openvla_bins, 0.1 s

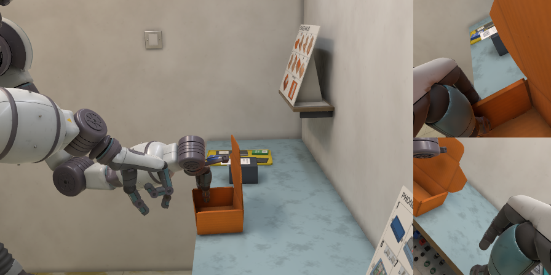R -126 162 1157, 20 94 27, 93 -27 25, 16, tips 22 33 153, 23 84 155, 9 54 93. L -1 199 1620, 14 91 39, 7 39 -92, 0, tips 22 -49 153, 24 -74 154, 9 -55 84. Base. Camera 1388, -3 -97 -24

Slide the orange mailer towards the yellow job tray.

128 128 128 128 128 128 34 128 128 128 128 128 128 128 128 128 128 127 128 124 128 127 0 128 128 128 128 128 128 128 128 127 128 128 128
